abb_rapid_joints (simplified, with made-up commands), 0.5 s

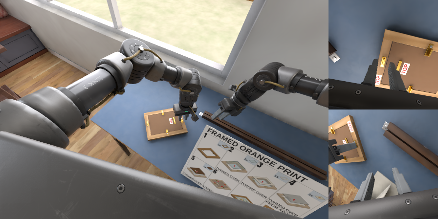R joints 81 26 -107 80 -57 17 -62, 530 -149 129, -18 36 -91, 42 -81 -41, 42. L joints 80 -6 -122 66 -57 3 12, 525 19 54, 0 0 -100, -45 89 0, 24. Torso joints 862. Base. Camera 118 18 745, 53 14 -84, 26 -97 0
T_ROB_R: MoveAbsJ [81.0,26.0,-106.8,79.7,-57.0,16.9,-61.7], v10, fine, tool0;
T_ROB_R: g_MoveTo 41.8;
T_ROB_L: MoveAbsJ [79.5,-5.5,-122.3,65.6,-57.2,2.6,11.6], v10, fine, tool0;
T_ROB_L: g_MoveTo 24.0;
Set_torso [862.3];
Set_base [0.0,0.0,0.0];

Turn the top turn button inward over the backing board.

T_ROB_R: MoveAbsJ [81.0,26.0,-106.9,79.6,-57.0,16.9,-61.7], v10, fine, tool0;
T_ROB_L: MoveAbsJ [77.7,-6.1,-123.2,62.9,-56.1,2.6,10.2], v30, fine, tool0;
T_ROB_L: g_MoveTo 21.1;
